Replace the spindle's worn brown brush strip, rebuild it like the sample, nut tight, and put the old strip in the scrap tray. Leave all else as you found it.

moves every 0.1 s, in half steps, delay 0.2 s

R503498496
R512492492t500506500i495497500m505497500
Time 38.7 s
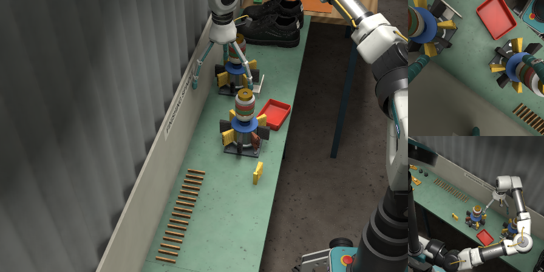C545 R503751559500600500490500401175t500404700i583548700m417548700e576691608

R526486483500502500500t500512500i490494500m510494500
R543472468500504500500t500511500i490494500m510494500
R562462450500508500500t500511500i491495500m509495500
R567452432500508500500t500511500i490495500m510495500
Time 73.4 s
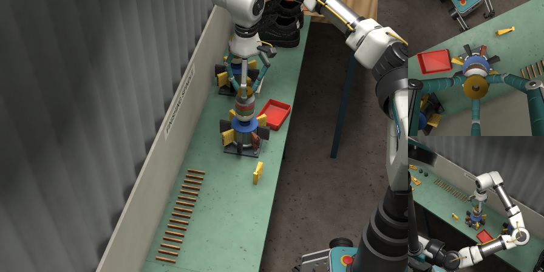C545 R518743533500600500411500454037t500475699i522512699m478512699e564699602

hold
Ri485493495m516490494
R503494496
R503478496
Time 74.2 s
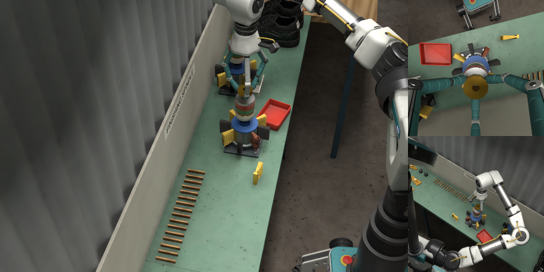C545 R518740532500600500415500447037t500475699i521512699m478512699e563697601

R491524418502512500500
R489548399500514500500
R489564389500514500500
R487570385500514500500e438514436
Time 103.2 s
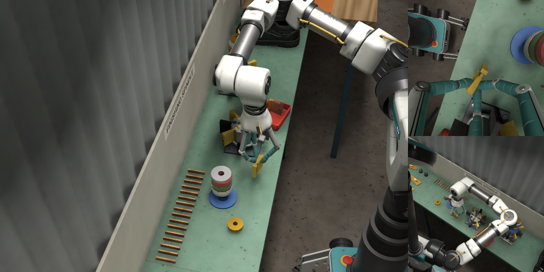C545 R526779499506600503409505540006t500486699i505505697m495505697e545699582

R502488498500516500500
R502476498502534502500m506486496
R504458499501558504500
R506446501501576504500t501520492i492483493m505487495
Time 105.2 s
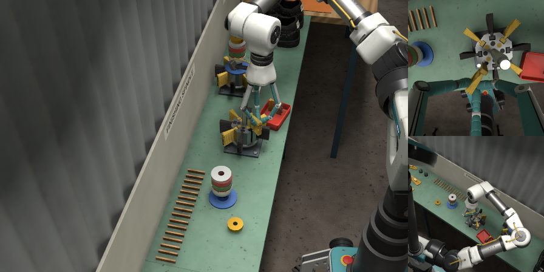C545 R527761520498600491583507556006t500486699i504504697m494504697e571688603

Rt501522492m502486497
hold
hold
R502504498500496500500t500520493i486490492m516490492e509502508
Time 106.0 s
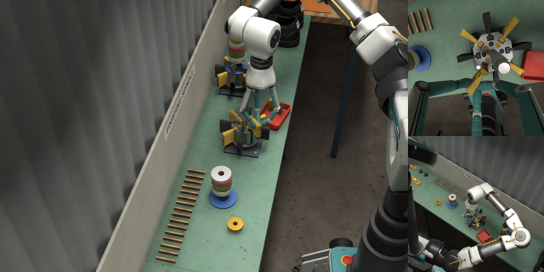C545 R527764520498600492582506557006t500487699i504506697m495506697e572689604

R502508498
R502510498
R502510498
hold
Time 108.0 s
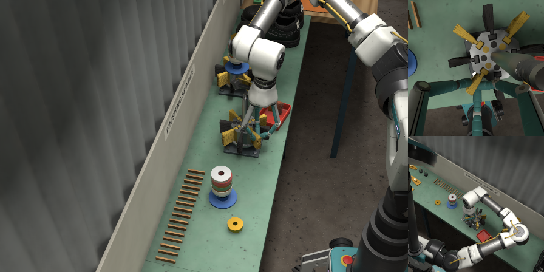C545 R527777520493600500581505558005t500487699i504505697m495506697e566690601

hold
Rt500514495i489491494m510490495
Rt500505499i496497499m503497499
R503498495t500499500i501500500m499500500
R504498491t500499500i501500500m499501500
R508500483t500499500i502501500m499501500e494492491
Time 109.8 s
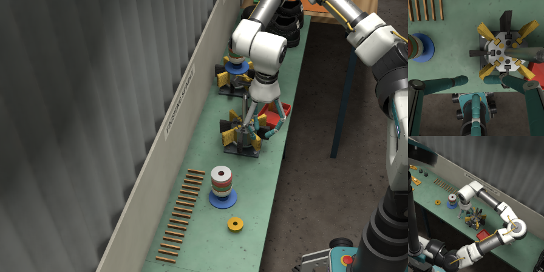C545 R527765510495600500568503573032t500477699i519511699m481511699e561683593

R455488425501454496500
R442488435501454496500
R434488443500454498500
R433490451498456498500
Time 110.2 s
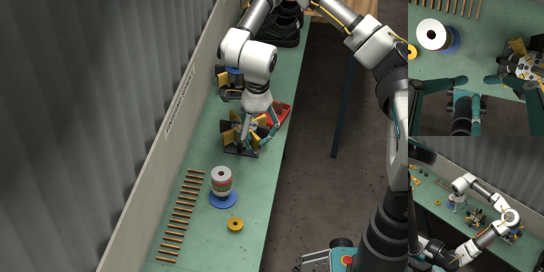C545 R520762498498600500546501589032t500477699i519511699m481511699e551682580

R437492458498460498500
R449492469498468498500
R462494478500478500500
R479494485500486500500
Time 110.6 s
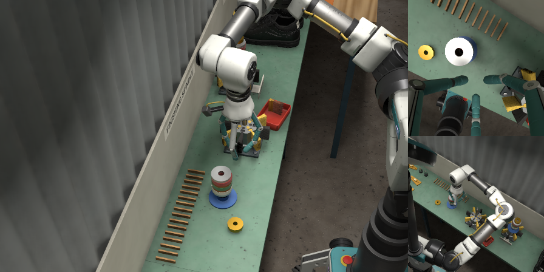C545 R509761490500600500523500597032t500477699i519511699m481511699e544685572

hold
hold
R502498498
hold
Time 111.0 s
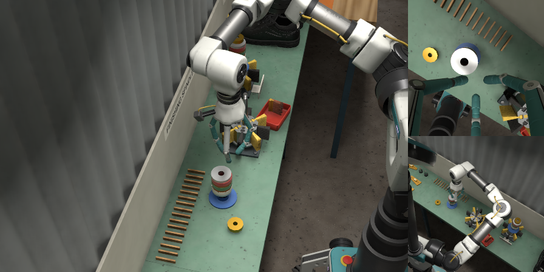C545 R506761489500600500517500598032t500477699i519511699m481511699e543685570

R501498496t500497500i503502500m497502500
R497498487500494502500t500491500i508505500m492505500
R488500477500488502500t500487500i512507500m488507500
R479506463500478502500t500484500i514508500m486508500
R473514453502472500500
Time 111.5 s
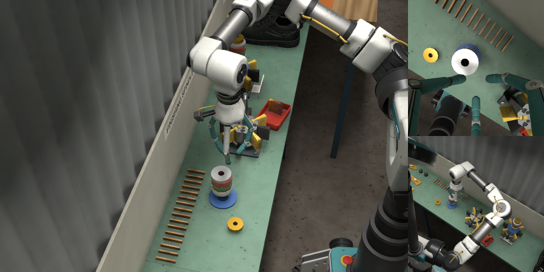C545 R505761488500600499516501599045t500471699i525514699m475514699e543685569

R475526454502468500500t500495500
R481536463502470500500e478518467
R490548479500478502500
R498560491
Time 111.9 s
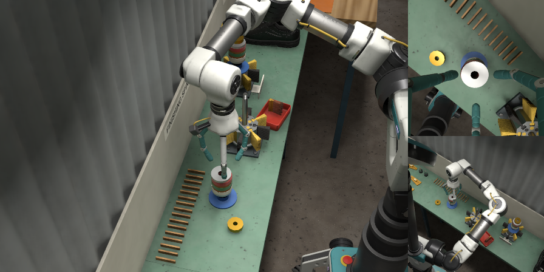C545 R501765480500600500498500600071t500458699i536521699m464521699e538688561

R500580498
R500596500
R502598498
R503588496
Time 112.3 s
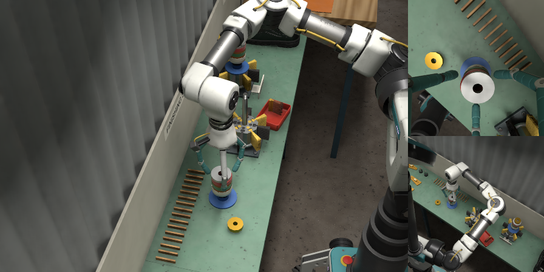C545 R500777480500600500492500600071t500458699i536521699m464521699e535694561

R503568496
R502550498
R500528498
R502512498
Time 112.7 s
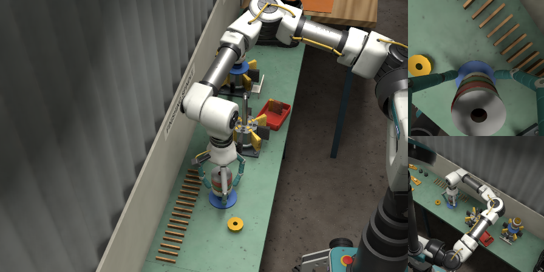C545 R500791480499600500492500600071t500458699i536521699m464521699e533701560

hold
hold
hold
Rt500505500i495497500m505497500
Rt500511500i491494500m510494500
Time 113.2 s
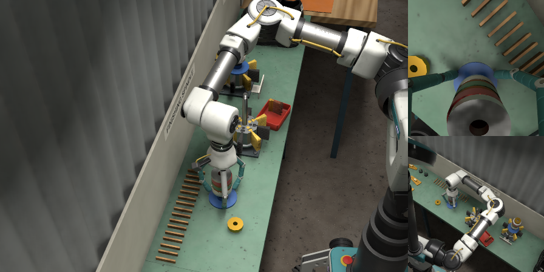C545 R500793480499600500492500600071t500458699i536521699m464521699e533702560

Rt500512500i490494500m510494500
Rt500512500i490494500m510494500
Rt500512500i490494500m510494500
Rt500512500i490494500m510494500
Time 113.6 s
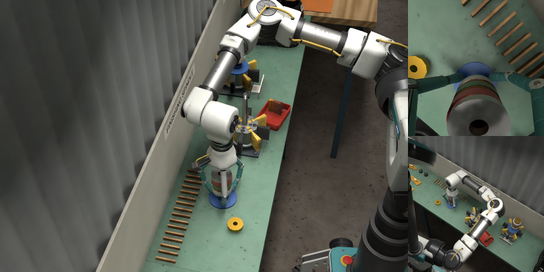C545 R500793480499600500492500600045t500472699i525514699m475514699e533702560

Rt500501500i498499500m502499500
Rt500503498i496498498m505497498
Rt500507497i490495496m511494496
Rm510494496
Rt500509498i489494497m512493496
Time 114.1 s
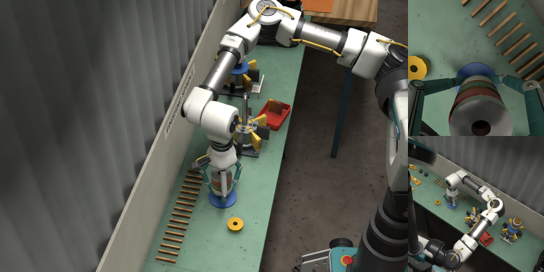C545 R500793480499600500492500600028t500480699i517510699m482510699e533702560

Rt500509498
Rt500509498i489494497m513493496
Rt500509497i488494496m513492495
R502492498
R502486498
R502474498
R503466496
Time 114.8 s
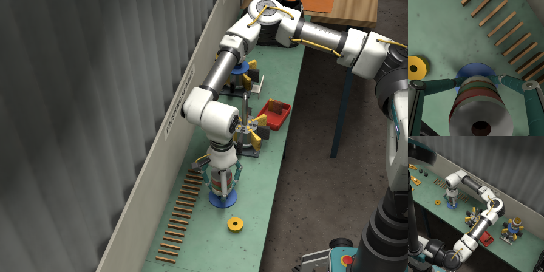C545 R500792480499600500492500600027t500480698i517510699m482511699e533702560

R501462496t500509498i487493496m514491495
R501464496t500511497i485492495m516490494
R502472498t500512497i484492495m517489494e504482499
R502482498e504492503
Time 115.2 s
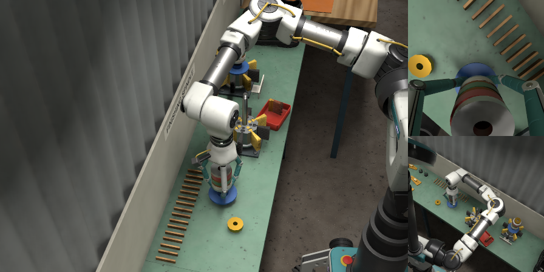C545 R500787479499600500492500600027t500480698i517509699m482510699e534699561

R502490498e502498502
Ri484492494e500500500
hold
hold
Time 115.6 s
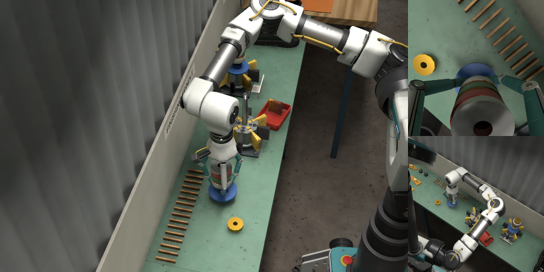C545 R500785479499600500492500600027t500481699i517510699m482510699e534697561

hold
R502480498500496500500
R504464503500492500500
R506440509500488500500
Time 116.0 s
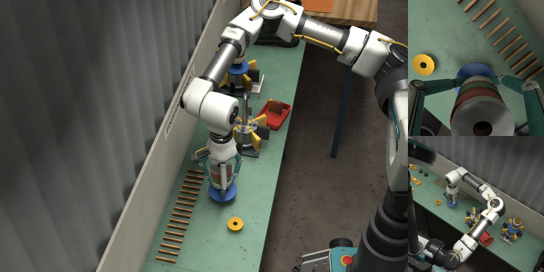C545 R500785480499600500492500600027t500481699i517510699m482510699e534697560

R510424519500486500500
R513410533500482500500
R519402545500480500500
R524402560502478500500
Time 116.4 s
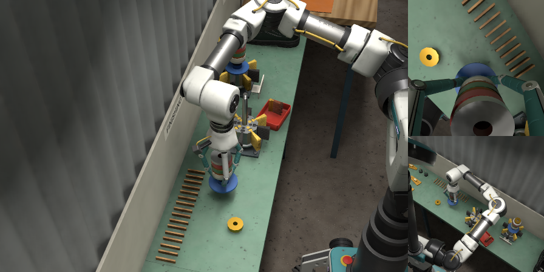C545 R501774482499600499484500599027t500481699i517510699m482510699e537692564

R528404569502476500500
R529410576502476498500e550472566
R530414580500476498500e551478566
R532420582500476498500e555480567
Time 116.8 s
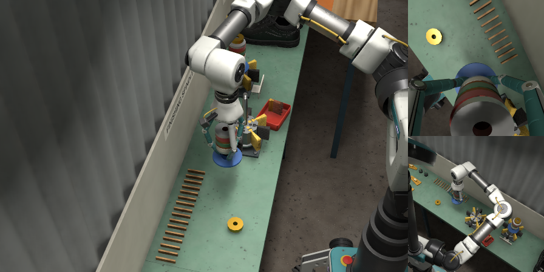C545 R505758494499600500471500596027t500481699i517510699m482510699e545687574

R533422585500476500500
R535424587502476500500
R534428589502478498500
R535432587502478498500
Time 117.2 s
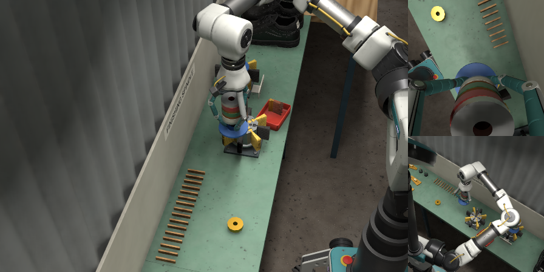C545 R510745509499600499457500590027t500481699i517510699m482510699e554684586

R533440585500478498500
R531454578500480500500e553506550
R526470569502484500500e548508545
R522492552502488498500e537512536
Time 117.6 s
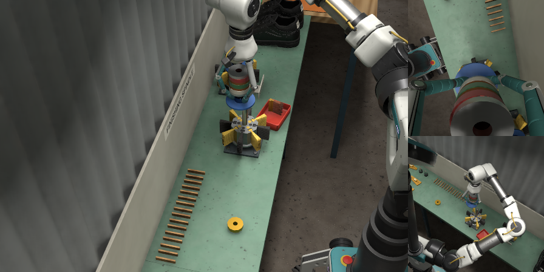C545 R515735524500600499446500584027t500481699i517510699m482510699e564684596

R517508536502490498500
R510520521500492498500
R506526509500494500500
R504518503
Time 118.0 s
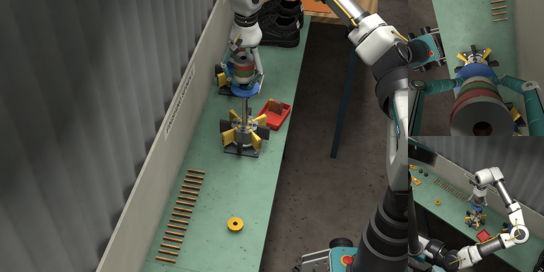C545 R518735532500600500441500581027t500481699i517510699m482510699e568685600

R502508498502498500500
hold
hold
R506506493501500504500
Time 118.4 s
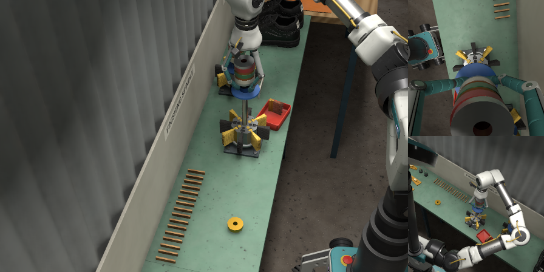C545 R518738533500600500439500579027t500481699i517510699m482510699e569688602

R508514491500500508500
R508522491500500508500t500511497i484493494m517488493
R505522495
R501522496
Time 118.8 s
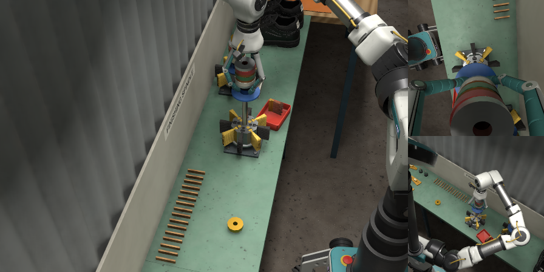C545 R519740532497600501439498579027t500481699i517510699m482510699e570689602

R500520498
R502518498
R502514498m518490493
hold
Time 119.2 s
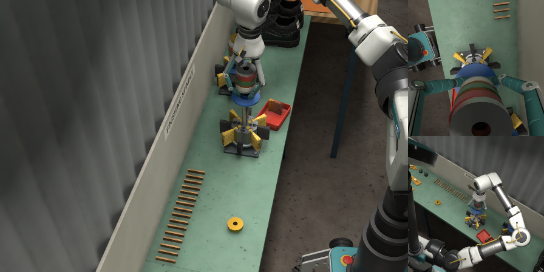C545 R519745532496600501439497579027t500481699i516510699m481510699e570691603

hold
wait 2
R503504496
R503510496
R503516496
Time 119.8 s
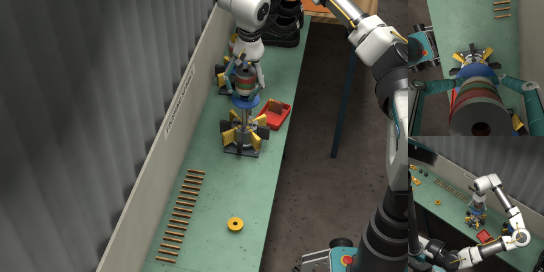C545 R519746532496600501439497579027t500481699i516510699m482510699e570691604

R503514496
R503512496
R503510496
hold
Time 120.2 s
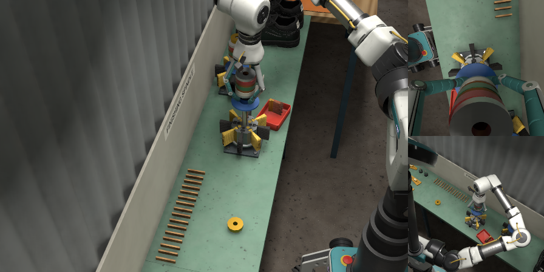C545 R518749532496600501439497579027t500481699i517510699m482511699e570693604

hold
hold
hold
R503504496
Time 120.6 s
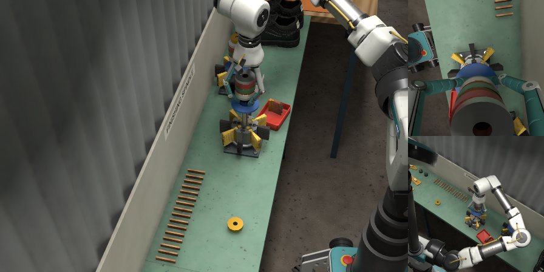C545 R518751532496600501439497579027t500481699i517510699m482511699e569693604

R505512497e505506505
R504518499e509506508
R502520498t499510497m518489493
R503524496
R503530496
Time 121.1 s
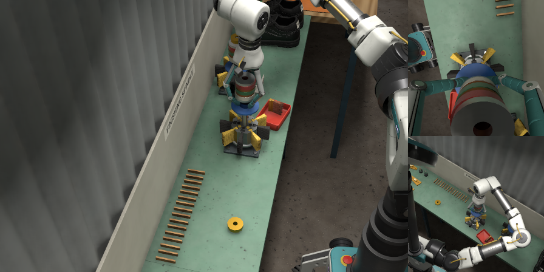C545 R519753532496600501439497579027t500481699i517510699m482511699e570693604

R503536496
R503538496
R503540496
R503540496
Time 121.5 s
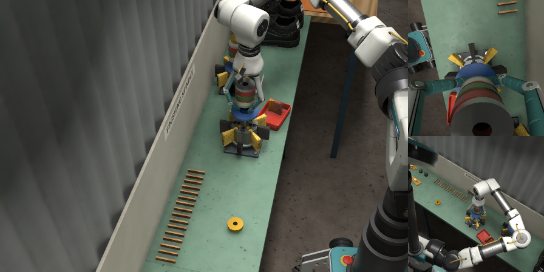C545 R518760532496600501439497579027t500481699i517510699m482511699e569696605

R502540498
R502538498
R503532496
R505524497
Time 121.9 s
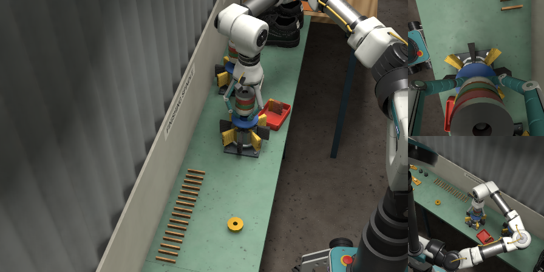C545 R518767532497600500439497579027t500481699i517510699m482511699e569700606

hold
R503504496
hold
hold
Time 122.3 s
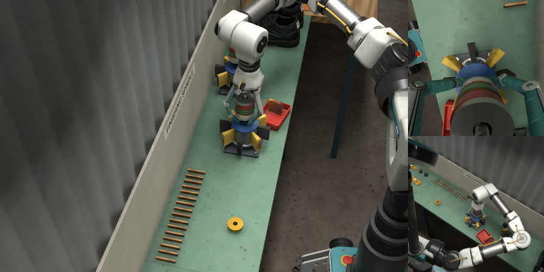C545 R519771532496600501439497579027t500481698i517510699m482511699e569701606

hold
Rt500505499i492496498m509494497
Rt500501500i500500501m500500501
Rt500499500i501500500m499500500
R502498498t500498500i501501500m499500500
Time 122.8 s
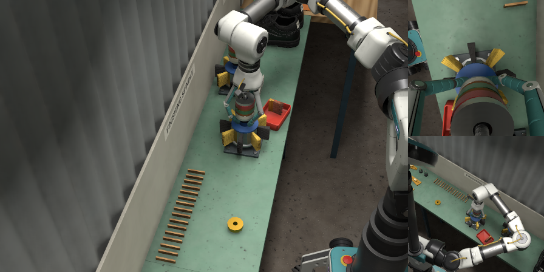C545 R519771532496600500439497579028t500481699i518511699m482512699e569701606

Rt500498500i501501499m499500499
R502498498t500497500i502501500m498501500
Rt500491500i507504500m493504500
Rt500486500i512506500m488506500
Rt500483501i515508500m486507500
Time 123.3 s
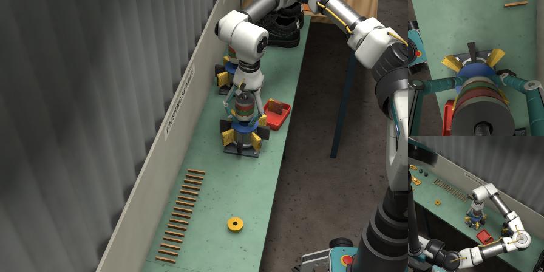C545 R519771532496600500439497579038t500475699i522513699m478514699e569701606

hold
hold
Rm498501500
R502490498
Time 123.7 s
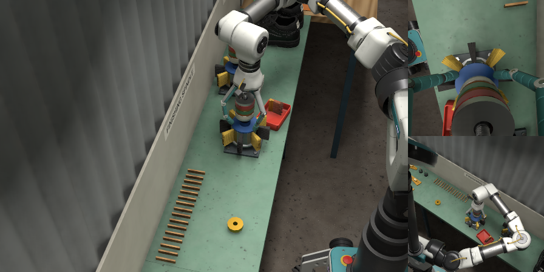C545 R519771532496600500439497579071t500458700i536521699m464521699e569701606

R502478498e506488499
R500458498
R501436496
R503416496
R502394498
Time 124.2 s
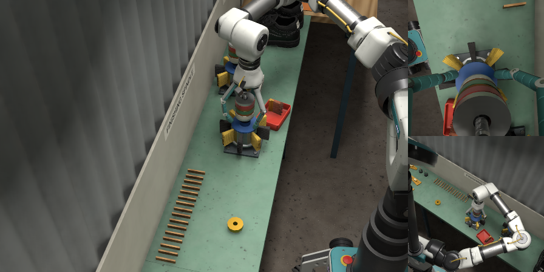C545 R519767532496600500439497579071t500458700i536521699m464521699e569698606

R501380496502498500500e506456489
R500378492502492500500e502452482
R496394481502486500500e493456476
R492420468500484498500e481466472
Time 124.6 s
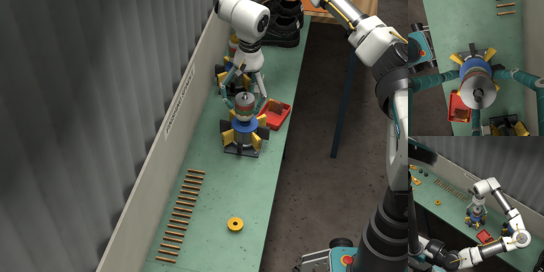C545 R519752532496600500439497579071t500458700i537521699m463521699e570694605

R484452450500482498500e467474462
R476484428500480498500
R470516412502478500500
R466542399500474500500
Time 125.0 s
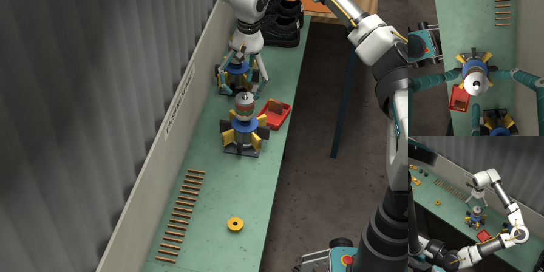C545 R517737527497600501431497573071t500458700i537521699m463521699e565685597

R467558395500472500500
R471566394500470498500e430518432
R476570393500470498500e435516429
R482570392500470500500
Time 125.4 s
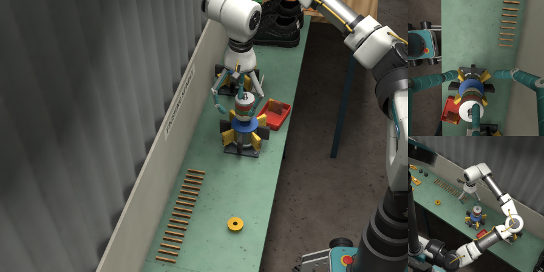C545 R511744510497600501421497561071t500458700i537521699m463521699e552686585

R488572391498470500500
R492570392498470500500
R494570391498470500500
R499570389500470500500
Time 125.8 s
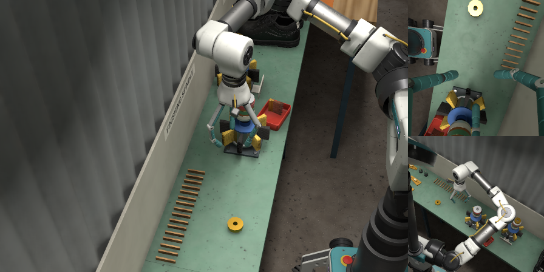C545 R508756492499600501411498546071t500458700i537521699m463521699e542690571

R501570390500470500500
R503572390500470500500e459536414
R504568395498472500500e465534415
R507564399498474500500
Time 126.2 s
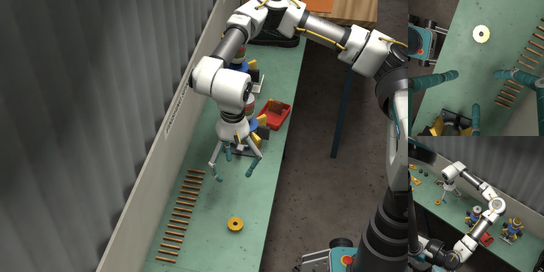C545 R507769473499600501405499530071t500458700i537521699m463521699e533696555

R508554416498478500500
R508542434500482500500
R505526458500488502500
R503510476
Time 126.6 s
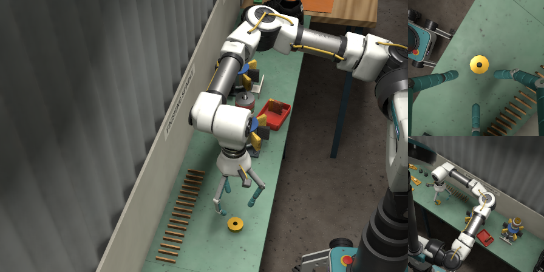C545 R508779459500600500401500516071t500458700i537521699m463521699e529700544

hold
R502498498498500500500
hold
hold
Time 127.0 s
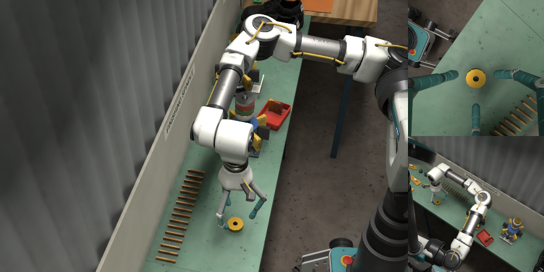C545 R508782453499600500401499511071t500458700i537521699m463521699e528702540

R500518498t500505500i496498500m504498500
R500536498
R500550500t500505500i496498500m504498500
R500550500i497498500m503498500
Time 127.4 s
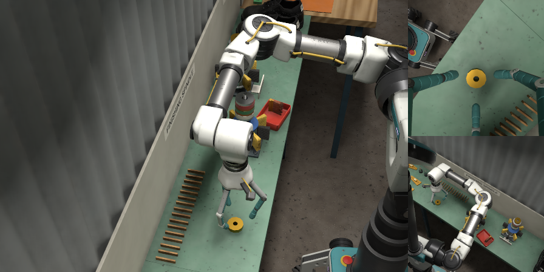C545 R508782453500600499401500511069t500459700i536521699m464521699e528702540

R502542498t500508498i491495498m509495498
R502532498t500502500i498499500m502499500
Rt500498501m499501501
R502508498t500496501
